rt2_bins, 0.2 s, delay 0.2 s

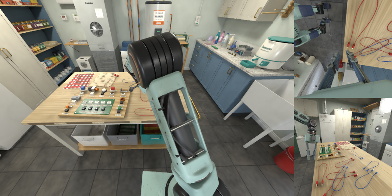R 486 119 195, -6 -47 -88, 90 36 -26, 26. Base. Camera 3 140 678, 73 5 -68, 6 -100 0

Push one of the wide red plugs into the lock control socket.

0 145 109 108 110 106 98 206 128 128 128
